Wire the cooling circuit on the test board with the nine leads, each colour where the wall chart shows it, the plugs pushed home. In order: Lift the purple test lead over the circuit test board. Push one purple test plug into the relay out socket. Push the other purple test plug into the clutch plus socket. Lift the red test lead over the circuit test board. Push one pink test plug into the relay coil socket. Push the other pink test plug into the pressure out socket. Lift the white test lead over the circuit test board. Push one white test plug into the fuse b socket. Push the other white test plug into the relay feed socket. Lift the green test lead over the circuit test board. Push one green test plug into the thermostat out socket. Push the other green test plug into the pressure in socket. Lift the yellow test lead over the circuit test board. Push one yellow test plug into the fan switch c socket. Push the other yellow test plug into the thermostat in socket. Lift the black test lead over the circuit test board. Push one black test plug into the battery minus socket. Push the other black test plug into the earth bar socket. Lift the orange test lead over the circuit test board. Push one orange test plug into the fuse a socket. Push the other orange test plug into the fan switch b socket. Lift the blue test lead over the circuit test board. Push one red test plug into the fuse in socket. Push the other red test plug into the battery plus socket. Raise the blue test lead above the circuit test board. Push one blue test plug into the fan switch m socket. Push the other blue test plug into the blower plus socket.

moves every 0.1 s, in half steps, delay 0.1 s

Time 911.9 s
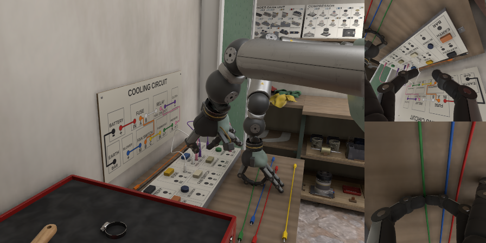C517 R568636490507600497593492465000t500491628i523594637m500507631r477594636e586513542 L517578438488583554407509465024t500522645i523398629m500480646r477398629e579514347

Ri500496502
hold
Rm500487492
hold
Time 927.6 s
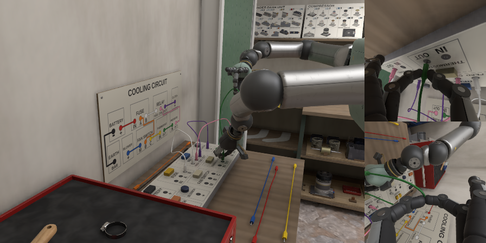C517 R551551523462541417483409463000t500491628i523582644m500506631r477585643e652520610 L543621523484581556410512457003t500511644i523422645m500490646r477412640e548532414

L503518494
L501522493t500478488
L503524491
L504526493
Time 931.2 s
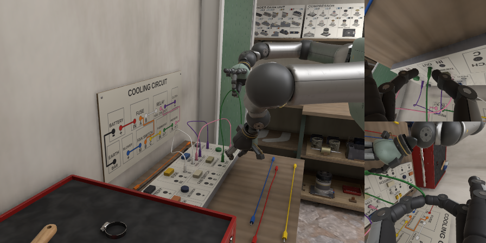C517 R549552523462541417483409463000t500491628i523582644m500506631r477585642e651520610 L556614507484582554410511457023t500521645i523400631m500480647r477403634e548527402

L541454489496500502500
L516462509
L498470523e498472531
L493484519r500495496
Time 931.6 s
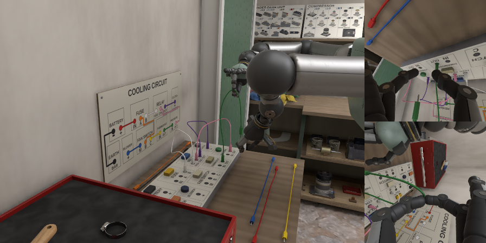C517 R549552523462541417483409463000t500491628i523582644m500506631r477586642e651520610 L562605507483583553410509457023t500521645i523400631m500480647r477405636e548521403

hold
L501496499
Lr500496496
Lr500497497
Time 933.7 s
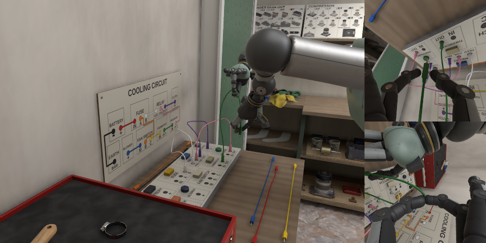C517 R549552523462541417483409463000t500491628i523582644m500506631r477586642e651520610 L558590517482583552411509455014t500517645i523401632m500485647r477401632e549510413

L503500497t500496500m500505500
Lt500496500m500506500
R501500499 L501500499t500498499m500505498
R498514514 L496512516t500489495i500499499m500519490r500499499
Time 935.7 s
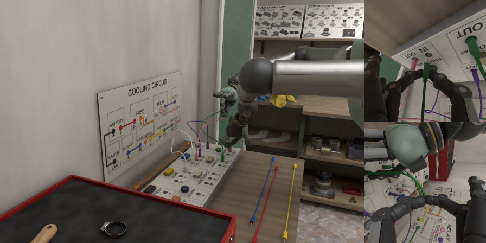C517 R543580548462541417483409463000t500491628i523582644m500506631r477586642e649527610 L551616542482584552410508457005t500514644i523418644m500491646r477419644e551528437

R497506497504500498500 L501508496500500503500
R494512497508500500500 L501512496t500489495r500502501
R491514497511500500500 L500510500
R490516499514500497500 L499506501e502502507
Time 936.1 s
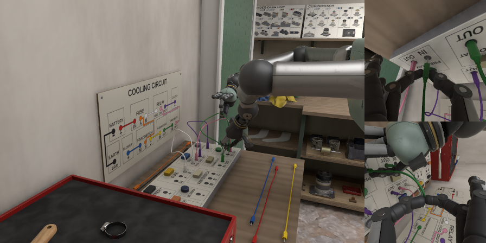C517 R541582548463545419483411459000t500491628i523582644m500506631r477586642e647527609 L551618542481584551410507457005t500513644i523419644m500491646r477419644e551529437

R489520498515500495500 L500504503e502502507
R487522499515502495500 L500504500e503500508
R487524499517502497500 L501504496e499502501
R487524499517500497500 L501504496
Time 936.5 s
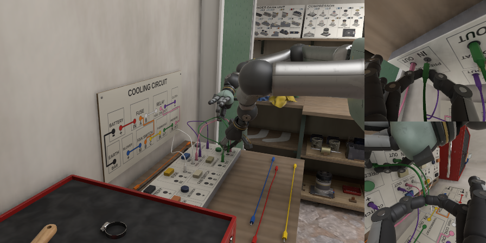C517 R538587548464555424479416449000t500491628i523582644m500506631r477586642e642524608 L551620542481584552410507457004t500513644i523419644m500491646r477420645e551529438

R486522498517500497500 L501508496
R486522498517502497500 L501512496t500487495i500501500m500521490
R486524498517502497500 L503516494t500485493m500524487
R487524499516500498500 L503518494t500482492i500501500m500528484
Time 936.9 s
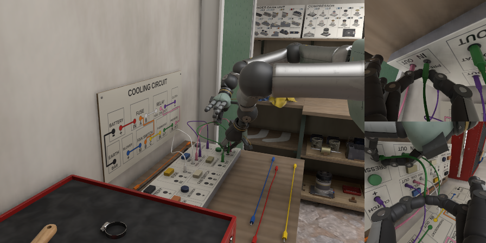C517 R535593548465564432477424440000t500491628i523582644m500506631r477587642e637523606 L551621542481583552410507457004t500513644i523420644m500491646r477420645e551530438

R487522499514500497500e468486487 L503520494t500480490i500502501m500531481
R489520500514502497500 L501524493t500479489m500534479
R489516498514502497500 L503526491t500478488m500535477
R491516497511500497500 L505524491
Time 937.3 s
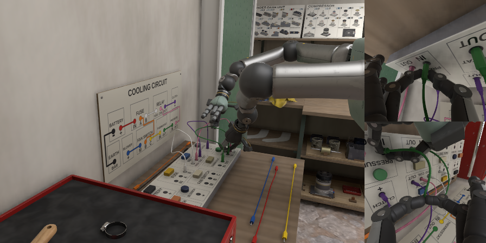C517 R532598549466572439475431432000t500491628i523582644m500506631r477587642e631521603 L550623542481583552410507457003t500511643i523422645m500491646r477420645e551531438

R490514499510500498500 L505518491
R493514499510500498500 L505512491
R494512497510500498500 L504504493
R494508497507502498500 L503498494
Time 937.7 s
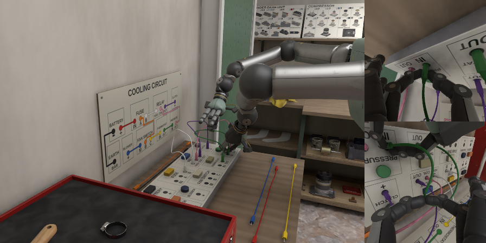C517 R530602549468577445474437427000t500491628i523582644m500506631r477587642e627520601 L550623542481583552410507457003t500511643i523422645m500491646r477420645e551531438

R494506497506502500500 L504492496
R497504497506500500500
L504496496
L503498494
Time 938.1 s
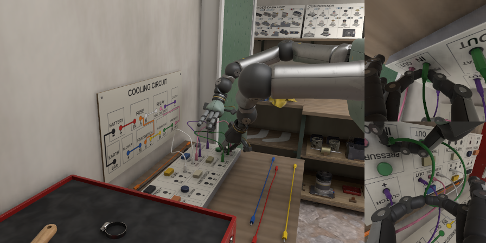C517 R529604549468579448473440425000t500491628i523582644m500506631r477587642e625520599 L551623542481584551410507457003t500512643i523422645m500491646r477420645e551531438

hold
hold
hold
R501498496506500497500t500505498i500502499m500490494r500504497 Lt500487494m500521489
R501496496514502494500t500493508i500509494m500505506r500508494 Lt500499499m500502499
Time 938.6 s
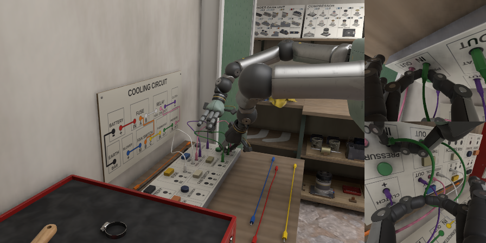C517 R529604549468579448473440425000t500491628i523582644m500506631r477587641e625519599 L551623542481584552410507457003t500512643i523422645m500491646r477420645e551531438

R501494496518502492500t500474515i500511493m500523512r500514489 Lt500501500m500499500
R501494496518502492500t500465515i500517488m500534513 L504496490
R501494496517502494500m500532509 L512488470t500501500
R501492496517502494500i500509493m500520504 L518474449m500501499
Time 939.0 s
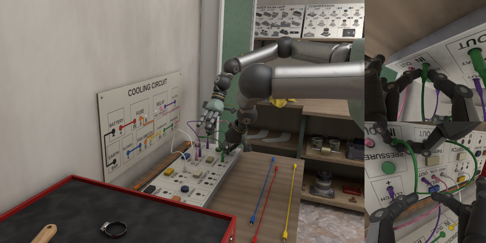C517 R529603549471586458469450419034t500473641i523594636m500524642r477594636e621515596 L551623542481584552410507457008t500513643i523422645m500488647r477420645e551531438

R503492494518502492500r500506495 L522456436t500505500i500498499m500497499r500499499
R501492496518502492500r500506495 L526440428t500508501i500487493m500492500r500488493e488458440
R501492496517502494500t500499499r500506494 L528434430i500486492r500486492e494448439
R501490496518502492500r500503497 L523430431i500486492r500485491
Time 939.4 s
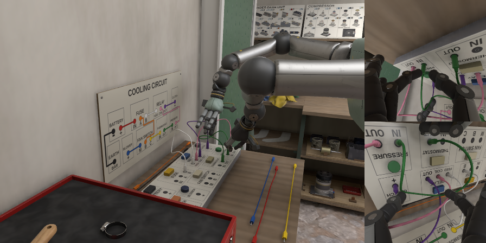C517 R529602549476592470465462414071t500455645i523601630m500543646r477600632e616511592 L555614529481584552410507457013t500517644i523419644m500486646r477417643e548525426

R503490497518502492500r500502498 L516434430t500502501i500487491m500497501r500489492
R500488497517500494500 L503436426i500490492r500494495
R500488497517500494500 L485446420500502500500i500493494
R501486496517502494500r500504497 L466458416500504500500r500496496e515476399
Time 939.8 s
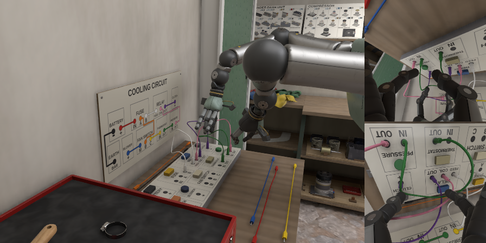C517 R529600549480596482463476410072t500454645i523601630m500544646r477600632e611507586 L559600514481583552410507457023t500521645i523401633m500480647r477402633e548514411

R501484496511502497500 L456468415499504499500e521482399
R501480499504500501500r500502498 L452470417e527492399
R503476500503498503500 L449474419500502500500e532496404
R503472500e503482494 L449472419500504500500
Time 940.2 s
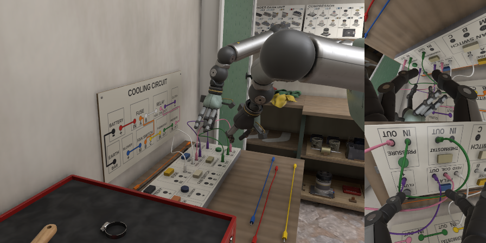C517 R529597548482598490462484409072t500454645i523601630m500544646r477603629e608503582 L550592495483583552409507459023t500521645i523398630m500480647r477398630e553510388

R503466497502500504500e504478496 L452472419
R503460500502500504500 L449472417499502499500
R503454500502498504500 L449472417499504499500
R503450500503498506500 L451472418
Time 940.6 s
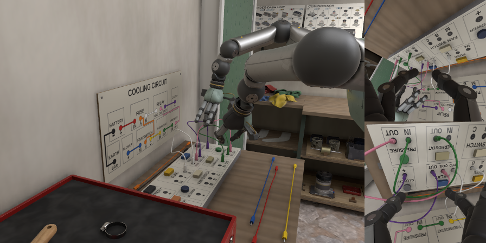C517 R529590548480598491463484409072t500454645i523601630m500544646r477603629e610498582 L539586477485584553408508461023t500521645i523398630m500480647r477398629e562510368

R501454501503498506500 L451472418500502500500
R501460501502500504500 L454474421500502500500
R503478500 L457476429500502500500
L460478438500502500500
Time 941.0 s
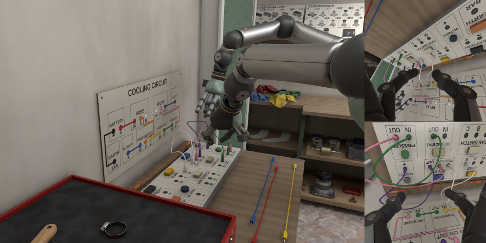C517 R529581548476597493464485408072t500454645i523601630m500544646r477603629e613494583 L528581460486583554407508463023t500521645i523398630m500480647r477398629e571512355

L470482450499502499500e514492488
L478486462
L489490479
R504498501
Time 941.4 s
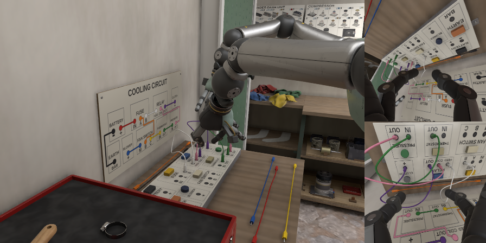C517 R529580548476597493464485408072t500454645i523601630m500544646r477603629e613494583 L520577448488583554407509465023t500521645i523398630m500480647r477398629e575512351

hold
hold
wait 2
R503498503 L503498503
R504498504
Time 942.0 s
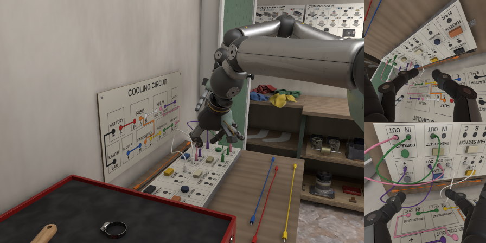C517 R529580548476597493464485408072t500454645i523601630m500544646r477603629e613493583 L520577447488584554407509465023t500521645i523398630m500480647r477398629e576512351

L503498503
L503498503
hold
hold
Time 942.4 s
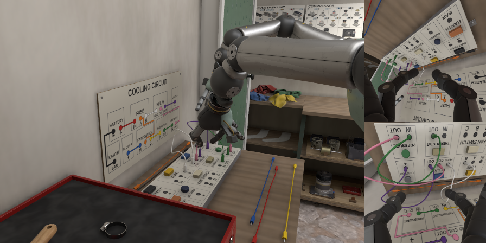C517 R529580549476597493464485408072t500454645i523601630m500544646r477603629e614493583 L520577448488584554407509465023t500521645i523398630m500480647r477398629e575512351

R518502487500490500500t500503496m500496496 L507502504
R537506472501478499500t500507491m500493491 L510504504
R548506463503472497500t500509487m500491487e507490501 L509502503
R555508459503468497500t500510487m500491488
